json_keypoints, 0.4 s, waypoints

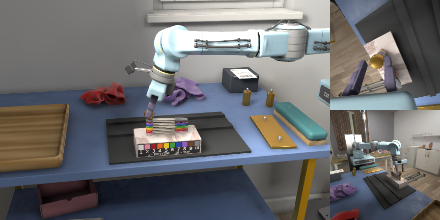R 837 119 131, 31 -3 -95, -26 -97 -5, 38. Camera 960 1059 547, -16 -90 -41, -99 17 1
{"arm": {"points": [800.0, 122.1, 244.5, 844.7, 146.8, 132.1, 829.8, 90.4, 129.0]}}

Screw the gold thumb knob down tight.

{"arm": {"points": [804.8, 122.7, 246.9, 836.2, 146.1, 129.8, 862.1, 95.1, 141.1]}}
